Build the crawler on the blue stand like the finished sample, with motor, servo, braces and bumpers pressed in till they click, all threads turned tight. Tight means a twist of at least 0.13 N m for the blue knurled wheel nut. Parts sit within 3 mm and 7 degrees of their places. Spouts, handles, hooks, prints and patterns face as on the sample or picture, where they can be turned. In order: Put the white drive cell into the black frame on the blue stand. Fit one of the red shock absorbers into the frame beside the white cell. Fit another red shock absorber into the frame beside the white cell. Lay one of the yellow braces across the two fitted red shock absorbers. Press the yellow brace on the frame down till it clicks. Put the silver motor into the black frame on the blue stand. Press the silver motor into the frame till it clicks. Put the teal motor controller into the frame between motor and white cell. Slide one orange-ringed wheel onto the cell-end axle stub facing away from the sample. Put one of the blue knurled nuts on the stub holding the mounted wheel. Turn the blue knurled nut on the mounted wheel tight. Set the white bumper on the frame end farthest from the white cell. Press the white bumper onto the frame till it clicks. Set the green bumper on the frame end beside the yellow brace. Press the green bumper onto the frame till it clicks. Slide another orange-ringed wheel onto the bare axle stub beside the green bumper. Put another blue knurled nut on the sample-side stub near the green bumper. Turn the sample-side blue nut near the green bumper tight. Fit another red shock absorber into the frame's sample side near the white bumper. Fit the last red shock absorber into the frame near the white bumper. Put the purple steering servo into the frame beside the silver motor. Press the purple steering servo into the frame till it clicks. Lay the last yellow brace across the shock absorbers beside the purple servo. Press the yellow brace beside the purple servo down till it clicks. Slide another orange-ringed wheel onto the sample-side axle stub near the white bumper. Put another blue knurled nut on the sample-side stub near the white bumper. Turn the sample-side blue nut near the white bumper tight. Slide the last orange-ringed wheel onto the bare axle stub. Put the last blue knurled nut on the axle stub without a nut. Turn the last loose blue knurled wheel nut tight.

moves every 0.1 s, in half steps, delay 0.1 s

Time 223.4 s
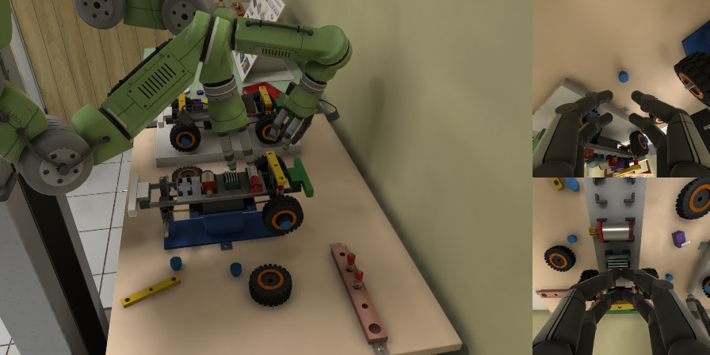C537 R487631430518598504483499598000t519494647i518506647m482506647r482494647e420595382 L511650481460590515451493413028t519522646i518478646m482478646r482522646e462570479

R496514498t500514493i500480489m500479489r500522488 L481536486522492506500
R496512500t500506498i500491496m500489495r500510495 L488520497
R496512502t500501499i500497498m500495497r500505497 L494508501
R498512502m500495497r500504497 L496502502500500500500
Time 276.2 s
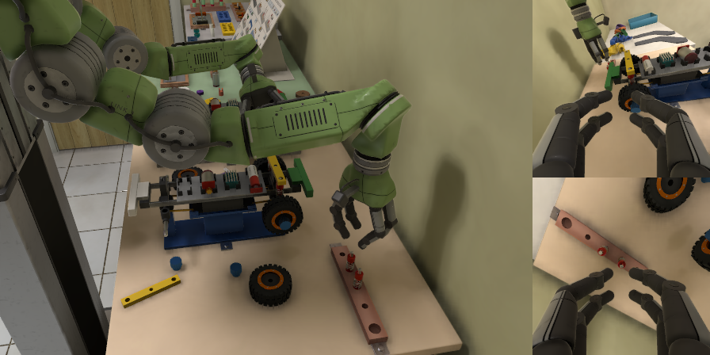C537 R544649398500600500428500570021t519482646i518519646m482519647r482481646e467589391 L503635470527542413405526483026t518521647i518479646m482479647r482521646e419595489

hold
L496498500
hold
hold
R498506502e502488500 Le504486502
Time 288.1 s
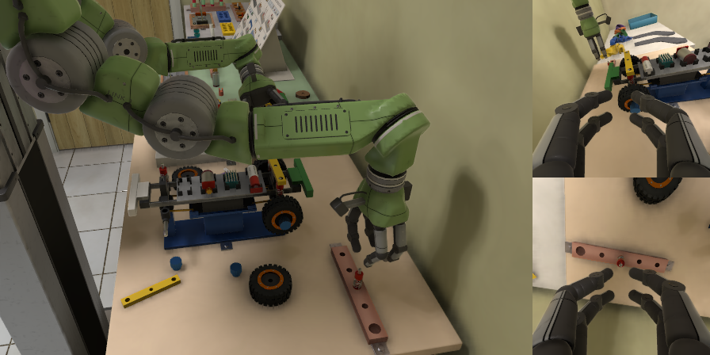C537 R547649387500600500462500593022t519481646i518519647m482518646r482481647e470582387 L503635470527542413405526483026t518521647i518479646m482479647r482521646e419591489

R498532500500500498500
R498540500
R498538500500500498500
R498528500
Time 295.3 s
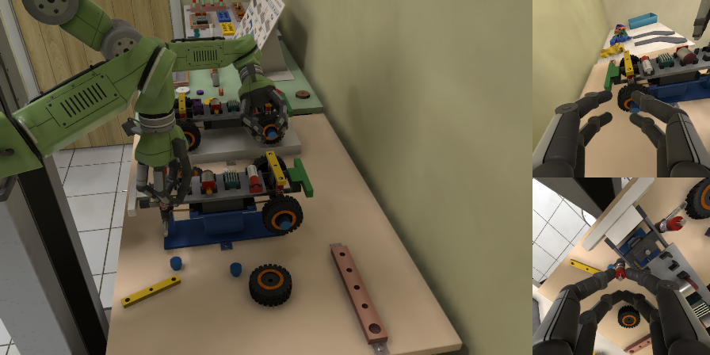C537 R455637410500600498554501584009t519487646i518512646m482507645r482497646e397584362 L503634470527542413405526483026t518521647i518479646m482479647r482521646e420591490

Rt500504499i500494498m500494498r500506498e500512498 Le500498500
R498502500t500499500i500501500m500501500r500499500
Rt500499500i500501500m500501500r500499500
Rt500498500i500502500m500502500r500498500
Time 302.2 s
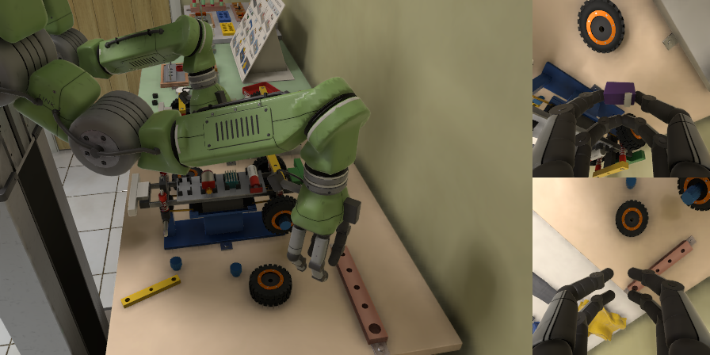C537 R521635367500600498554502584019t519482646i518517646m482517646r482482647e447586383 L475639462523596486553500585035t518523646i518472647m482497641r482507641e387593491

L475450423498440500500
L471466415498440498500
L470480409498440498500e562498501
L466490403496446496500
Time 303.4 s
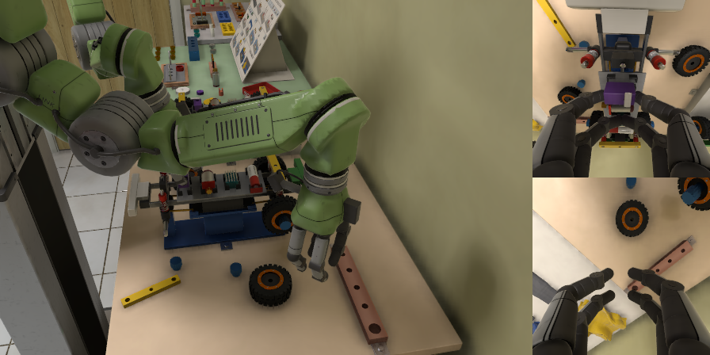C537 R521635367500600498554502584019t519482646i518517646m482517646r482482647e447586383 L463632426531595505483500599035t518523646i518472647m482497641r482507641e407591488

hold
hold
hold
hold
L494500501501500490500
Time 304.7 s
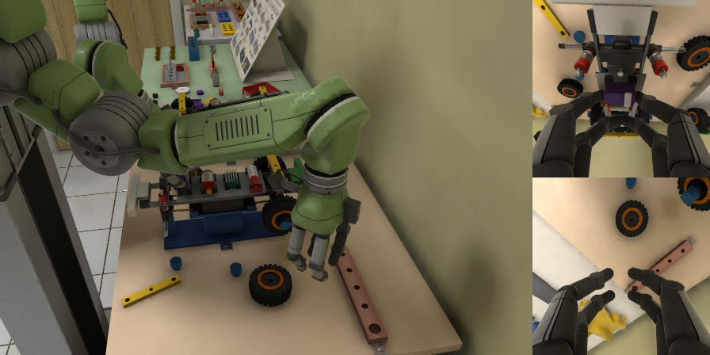C537 R521635367500600498554501584019t519482646i518517646m482517646r482482647e447586383 L462632427547588507483501599035t518523646i518472647m482497641r482507641e406592493

L494500503
hold
L494500499
L498502500499500510500
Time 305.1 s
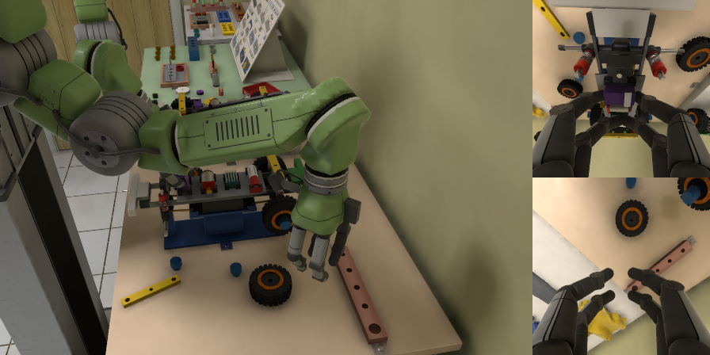C537 R521635367500600498554502584019t519482646i518517646m482517646r482482647e447586383 L461633427547588507483501599035t518523646i518472647m482497641r482507641e406592493

L502504500496500520500
L506506501496500524500
L508508501496500524500
hold
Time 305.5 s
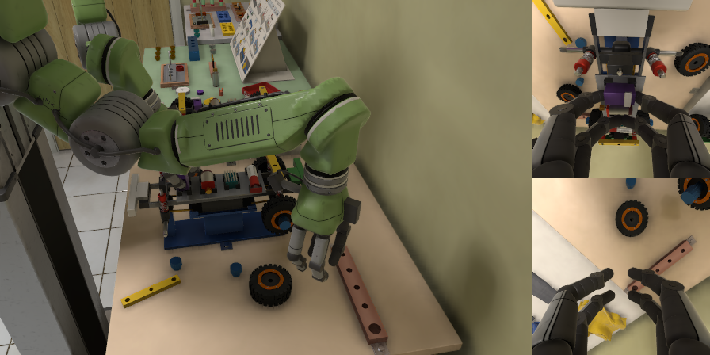C537 R521635367500600498554502584019t519482646i518517646m482517646r482482647e447586383 L462634427535594505483501599035t518523646i518472647m482497641r482507641e406592490

L500502502
hold
hold
hold
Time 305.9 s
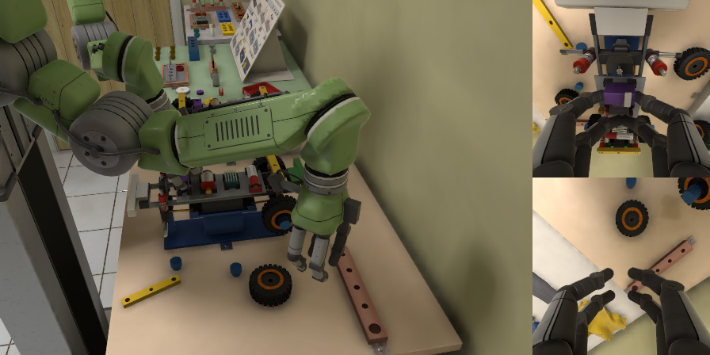C537 R521635367500600498554501584019t519482646i518517646m482517646r482482647e447586383 L463635427531595504483501598035t518523646i518472647m482497641r482507641e406592490

L500502500
L500506500t501477491i499535486m500516491r500483491
L498504502t500492498i500513497m500506497r500494497
L496502502t500501500i500499500m500499500r500501500
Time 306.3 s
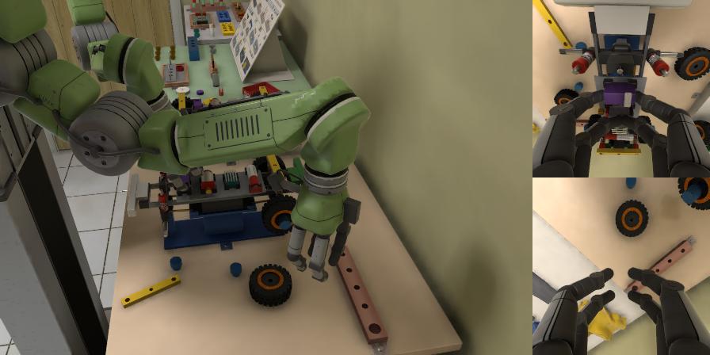C537 R521635367500600498554501584019t519482646i518517646m482517646r482482647e447586383 L463635427531595505483501598035t518523647i518472647m482496641r482507641e406592490

Li500499500m500499500r500501500
Lt500502500i500498500m500498500r500501500
Lt500502500i500498500m500498500r500502500
Lt500505500i500495500m500492501r500508501
Lt500507500i500494500m500481504r500516503
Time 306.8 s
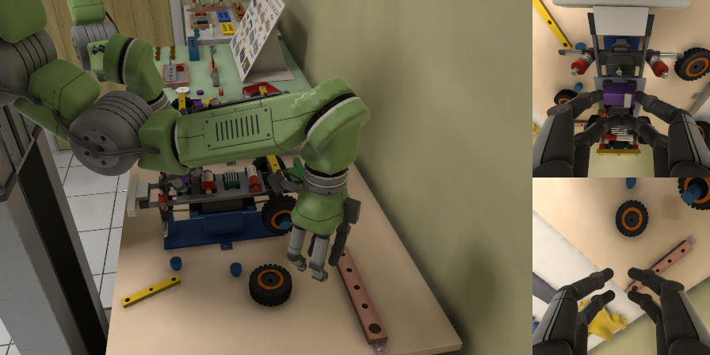C537 R521635367500600498554501584019t519482646i518517646m482517646r482482647e447586383 L463636427531595505483501598043t518527647i518468647m482492641r482511642e406592490

Lt500504500i500496500m500480505r500517504
L498492502t500501500i500500499m500484504r500514504
L496480500i500503500m500490502r500508502
L494470497502510502500i500504500m500491502r500504501
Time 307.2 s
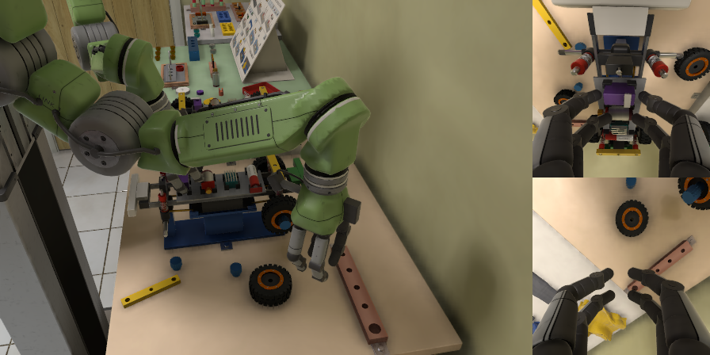C537 R521635367500600498554501584019t519482646i518517646m482517646r482482647e447586383 L463635427531595504483501599050t518531647i518465647m482475646r482527646e406591490

L492464497503528506500i500504500m500496500r500502500
L492468495507548511500t500494500i500504500m500505500r500495500
L494476495509564513500i500505500m500506500r500495500
L497482492509576513500t500494500i500505500m500505500
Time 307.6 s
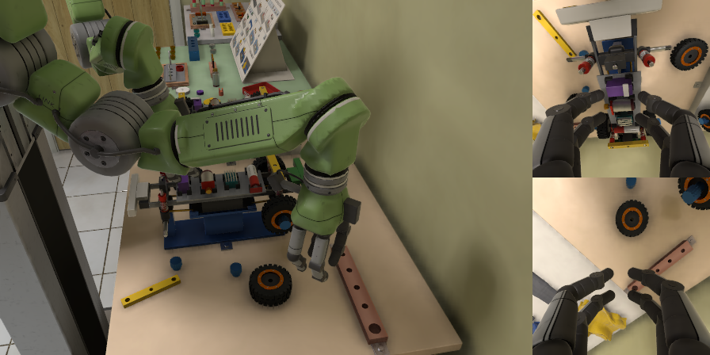C537 R521635367500600498554501584019t519482646i518517646m482517646r482482647e447586383 L461628426526597500509497600043t518528647i518469647m482472647r482527647e406590488

Re500498500 L495488490507578513500t500494500i500505500m500505500r500495500e507508487
L495492488505578510500t500494500i500505500m500505500r500495500
L497496486501578508500t500494500i500505500m500505500r500495500
L497502486499578506500t500494500i500505500m500505500r500495500
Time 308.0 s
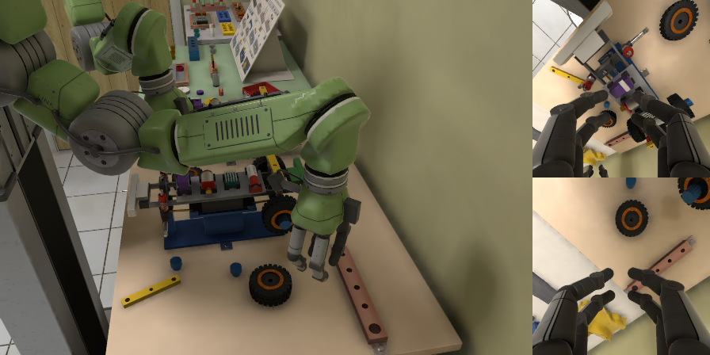C537 R521635367500600498554501584019t519482646i518517646m482517646r482482647e447586383 L461626423516598493562496579029t518520647i518475647m482478647r482521647e408591486

L497508488500580504500t500494500i500505500m500505500r500495500
L497512492498574504500t500494500i500505500m500505500r500495500
L497516494496562502500t500494500i500505500m500505500r500495500
L498516498496546500500t501494500i500505500m500505500r500495500
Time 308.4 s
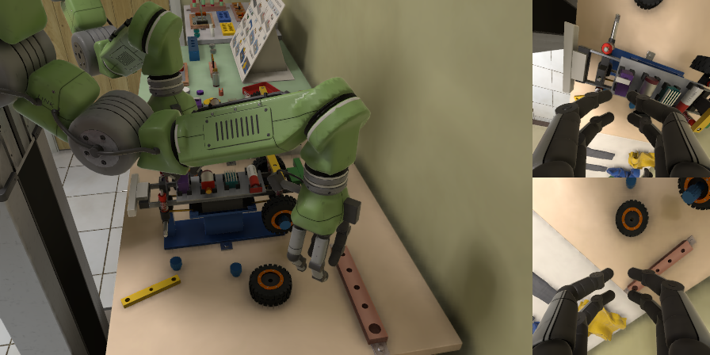C537 R521635367500600498554501584019t519482646i518517646m482517646r482482647e447586383 L460628421506599485594500535017t518513647i518481647m482483647r482516647e409594484

L498514500498528500500t501494500i500505500m500505500r500495500
L498510500498514500500t500494500i500505500m500505500r500495500
L498506500t500495500i500505500m500505500r500495500
L498506502i500505500m500506500r500495500
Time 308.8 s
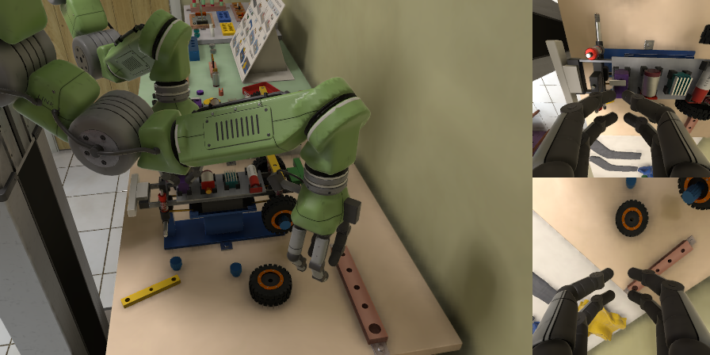C537 R521635367500600498554501584019t519482646i518517646m482517646r482482647e447586383 L460631420503598482599500516004t519506647i518486647m482489647r482510647e409595484

L496512502i500505500m500506500r500495500
L496516502i500505500m500505500r500496500
L496520502i500505500
L498528502i500506500
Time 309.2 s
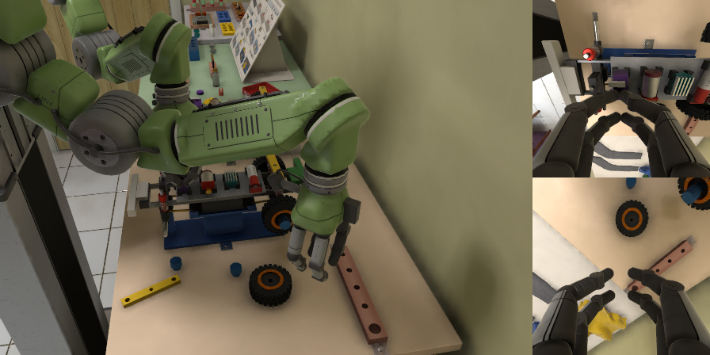C537 R521635367500600498554501584019t519482646i518517646m482517646r482482647e447586383 L460632420503598482599500516000t518504647i518489647m482493648r482507647e409595484

L498534502r500497499
L498536502
hold
hold
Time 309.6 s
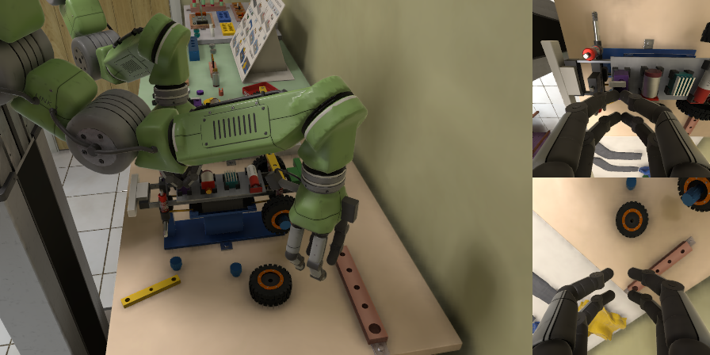C537 R520634367500600498554501584019t519482646i518517646m482517646r482482647e447586383 L460632420504598483599499517000t519505647i518490647m482493648r482507648e409595484

L498516504t500504500i500502500m500498499r500501499
L498498504t500511500i500496500m500493499r500507499
L500488502t500514499i500492500m500491499r500509499
L500474502t500512500i500491500
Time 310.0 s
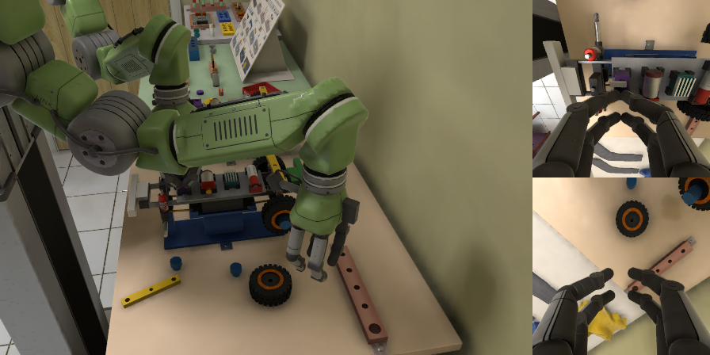C537 R521635367500600498554501584019t519482646i518517646m482517646r482482647e447586383 L460632420502599484599500516005t518511647i518490646m482490647r482509647e409595484

L496458504t500504500i500496500
L494448501t500499500
L496454500
Re500498500 L498470500t500498500e507492493
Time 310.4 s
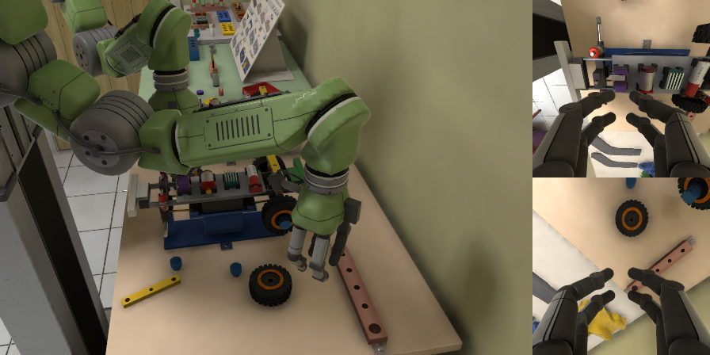C537 R521635367500600498554501584019t519482646i518517646m482517646r482482647e447586383 L460623420503598482599500517018t518517646i518484646m482484647r482516646e410591483

L500486500
hold
hold
hold
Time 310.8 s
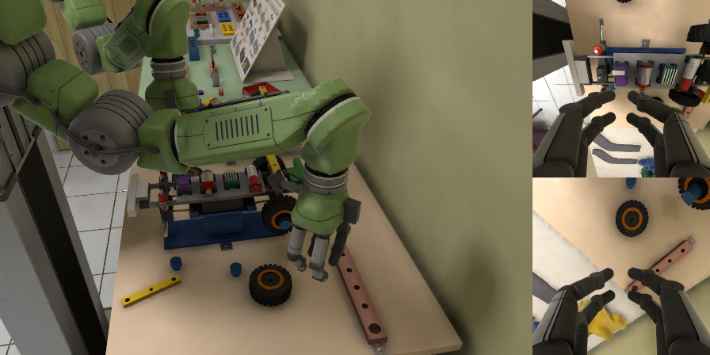C537 R521635367500600498554501584019t519482646i518517646m482517646r482482647e447586383 L460620420503598483599500517016t518516646i518484646m482484647r482516646e411591482

hold
hold
B498498500
B490491500
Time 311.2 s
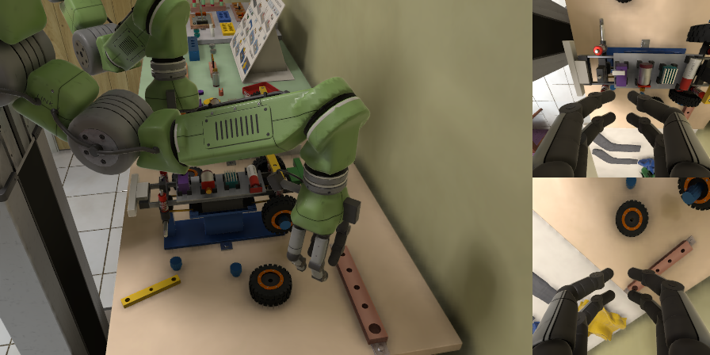C537 R521635367500600498554502584019t519482646i518517646m482517646r482482647e446586382 L460620420503598482599500517016t518516646i518484646m482484647r482516646e411591482

B480481500
B470472500
B462465501
B456460501
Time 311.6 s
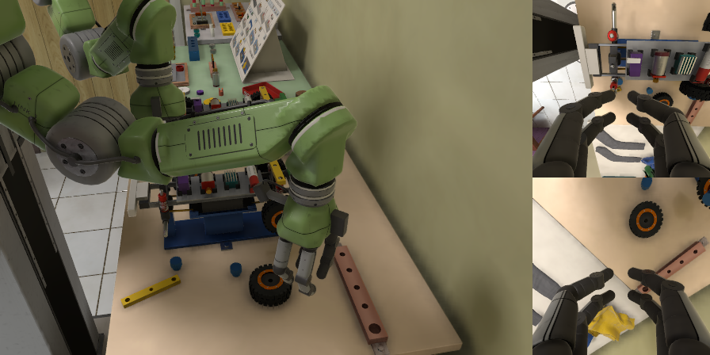C537 R512635355500600498554502584019t519482646i518517646m482517646r482482647e436586370 L451620408503598482599500517016t518516646i518484646m482484647r482516646e401591470

B454458500
B456459500
B459462500
B466469501
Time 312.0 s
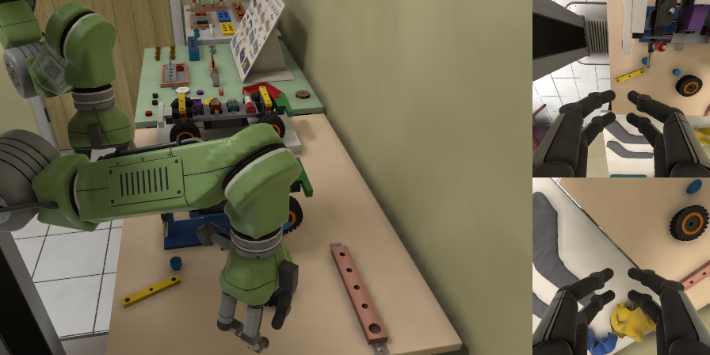C537 R494635331500600499553501584019t519482646i518517646m482517646r482482647e421586350 L433620384503598483599500517016t518516646i518484646m482484647r482516646e385591449

L503500508 B474477500
B485486500
hold
hold
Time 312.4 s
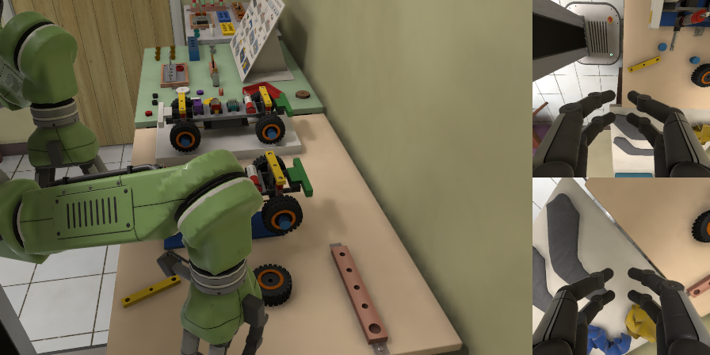C537 R488634325500600499553501585019t519482646i518517646m482517646r482482647e415586342 L428620378503598483599500517016t518516646i518484646m482484647r482516646e379591441

hold
hold
hold
hold
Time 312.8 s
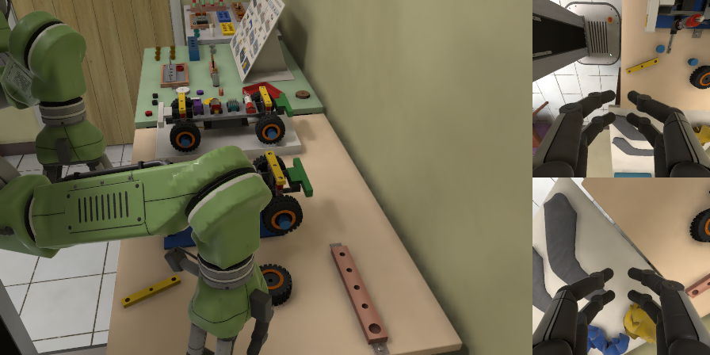C537 R490635327500600498553502585019t519482646i518517646m482517646r482482647e415586342 L430620380503598482599500517016t518516646i518484646m482484647r482516646e379591441

hold
hold
hold
hold
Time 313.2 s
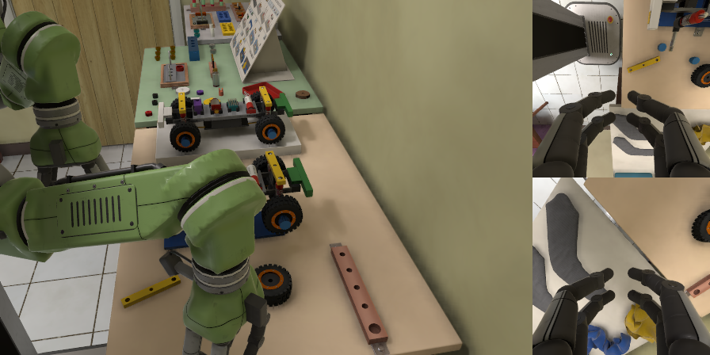C537 R489635326500600498553501585019t519482646i518517646m482517646r482482647e415586342 L429620379503598483599500517016t518516646i518484646m482484647r482516646e379591441

L509500513t500502500i500499500m500498500r500502500
R498498504t500498500i500502500m500503500r500498500 L520502522500496500500t500507500i500493500m500493500r500507500
R497500514 L535506537500488502500t500513500i500488500m500487500r500513500
R499504530500498500500i500502500 L550508553500478504500t500516500i500483500m500483500r500517500
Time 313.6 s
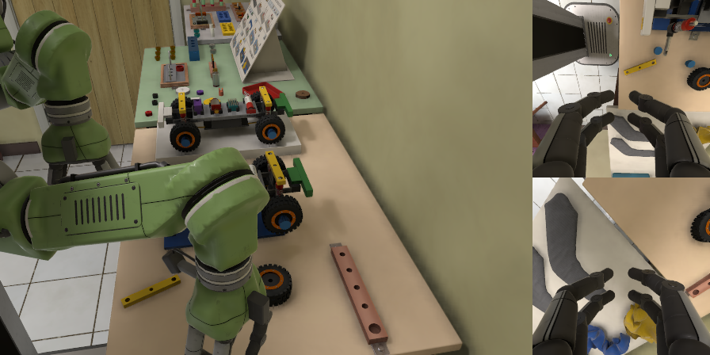C537 R490635327500600498553501585022t519481646i518518646m482519646r482481647e415586342 L433621383503598482598501520027t518522646i518479646m482479647r482521646e379591442

R503508556500492500500 L563508564501462506500t500518500i500481500m500481500r500519500
R507512583500486500500 L566508566501446508500t500518500i500481500m500481500r500519500
R505516605500474500500 L561508564501434510500t500518500i500481500m500481500r500519500
R502518615502462500500 L555508557503428510500t500514500i500485500m500485500r500515500
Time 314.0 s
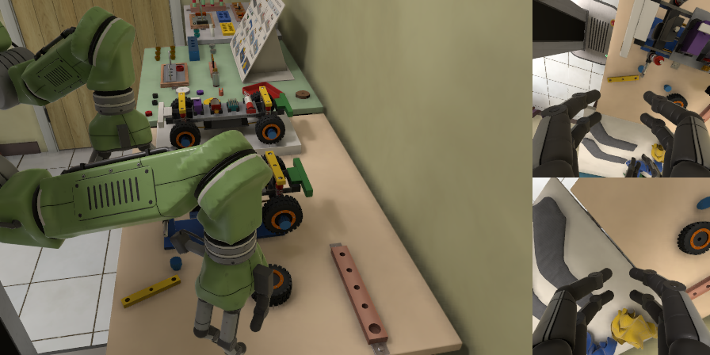C537 R491638343500600498544502590023t519480646i518519647m482520646r482481647e415586346 L447623397502599483584507554071t518544647i518457647m482457647r482543647e382589441

R492518616502454500500 L548506550503426510500t500508500r500509500
R478520611502450500500 L544504546503426510500
R461522603502448500500 L542506548503424508500
R446522592502450500500 L540506548503424508500e520494500
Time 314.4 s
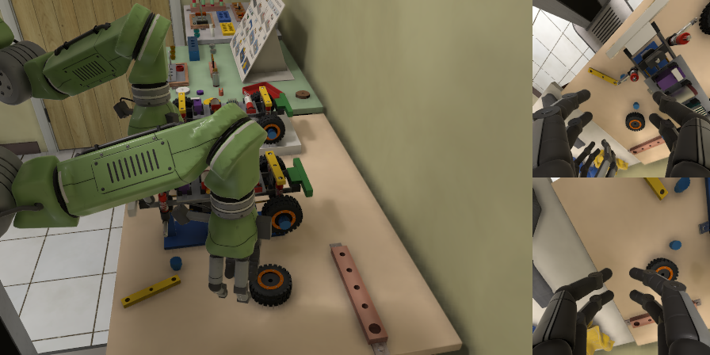C537 R487642367500600498509502600023t519480646i518519647m482520646r482481647e413588350 L458625407502599487542511590088t518552647i518448647m482448647r482552647e387586440

R425522576502450500500 L536506551501424508500e522496500
R409522558502450500500 L533504553501424508500e522494502
R396520537502450500500 L531506555503424508500
R390522522504450502500 L527506555503424508500
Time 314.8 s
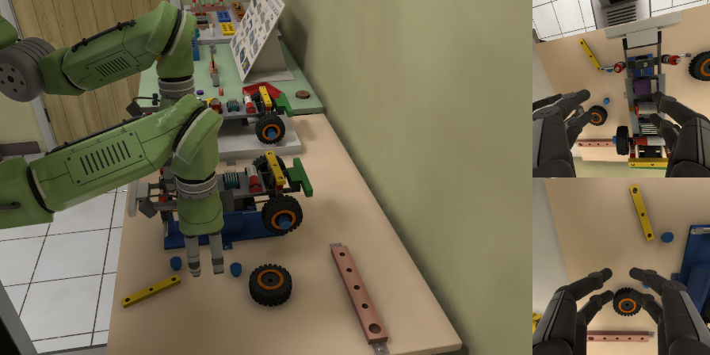C537 R469647380501600498473502596023t519480646i518519647m482520646r482481647e399591348 L465626419502599489486511598088t518552647i518448647m482448647r482552647e392585440

R384528514502456502500 L523506556503424506500
R388534512502464502500e426508451 L521506560503424506500
R413538510502476500500e448508457 L517508562503422506500
R443538507502488500500e470506471 L513506561501424506500
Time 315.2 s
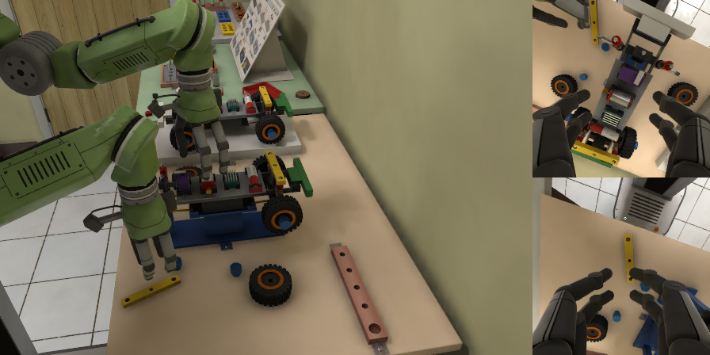C537 R448654383501600499448501586023t519480646i518519647m482520646r482481647e385593338 L470628431501600492435507575088t518552647i518448647m482448647r482552647e395583442

R470530503e487504485 L508506565503424506500
R488520501e496504496 L504508565504424504500
R498508500 L500508564504424504500
R498504500 L496506564504424504500
